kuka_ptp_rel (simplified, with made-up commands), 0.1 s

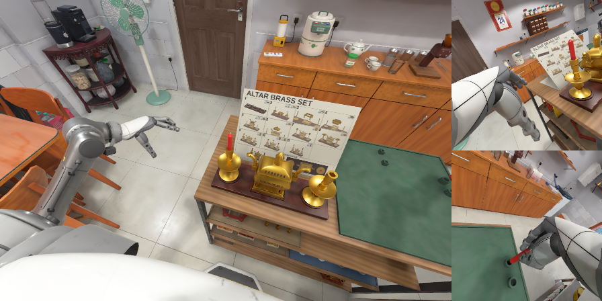R joints 77 67 -118 55 87 -28 61, 733 -709 128, 0 0 -100, 76 -65 0, 7, tips 17 39 134, 25 60 135, 6 64 135, -11 46 60. L joints -13 40 19 137 68 -64 3, 469 360 178, 25 -38 -89, -88 30 -37, 104, tips 9 10 133, 25 -112 135, 6 -113 135, -11 -113 131. Torso joints 798. Base. Camera 128 22 651, 60 19 -78, 30 -95 0

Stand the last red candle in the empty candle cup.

R: GRIP(0.0)
R: SET_thumb({thumb_x -0.5, thumb_y 0.9, thumb_z -0.2})
